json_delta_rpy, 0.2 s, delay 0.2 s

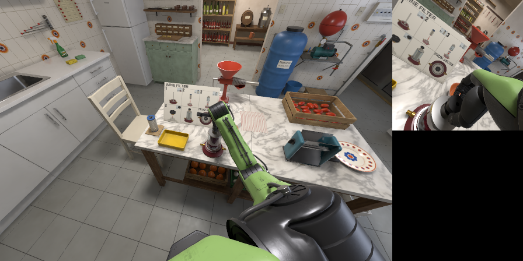R 549 -371 1024, -2 -3 -100, 73 -68 1, 35, tips 15 22 124, 23 72 125, 6 72 126, -10 41 60. Base. Camera 122 -35 1566, 61 -30 -74, -44 -90 0

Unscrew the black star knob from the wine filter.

{"arm": {"position": {"x": -0.6, "y": 0.9, "z": -0.5}, "rotation": {"roll": -13.1, "pitch": 4.1, "yaw": 19.7}, "grip": 0.21, "index": {"index_x": 0.6, "index_y": -1.0, "index_z": -0.1}, "ring": {"ring_x": 0.0, "ring_y": 1.0, "ring_z": -1.3}}}
